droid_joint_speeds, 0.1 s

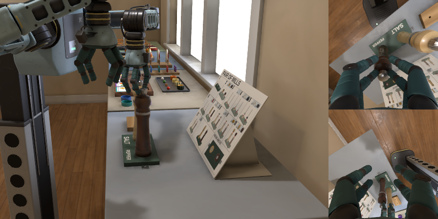R joints 116 95 -90 130 -74 111 51, 314 -361 342, 0 0 -100, -98 21 0, 48, tips 18 -32 131, 19 32 131, -19 32 131, -19 -32 131. L joints 93 -1 -88 93 -87 92 163, 354 -103 249, 0 0 -100, 35 94 0, 20, tips 19 18 131, 19 -17 130, -19 -18 131, -19 18 131. Torso joints 755. Base. Camera 572 -1211 542, -10 95 -31, 99 11 1

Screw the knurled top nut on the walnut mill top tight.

[0.00, 0.00, 0.00, 0.00, 0.00, 0.00, 0.00, 0.57, 0.000, 0.000, 0.000, 0.000, 0.000, 0.000, 0.000, 0.000, 0.000, 0.000, 0.000, 0.000, 0.00, 0.00, 0.00, 0.00, 0.00, 0.00, 0.00, 0.88, 0.000, 0.000, 0.000, 0.000, 0.016, -0.001, 0.000, -0.017, -0.003, 0.000, 0.015, -0.003, 0.000, 0.000, 0.000, 0.00]
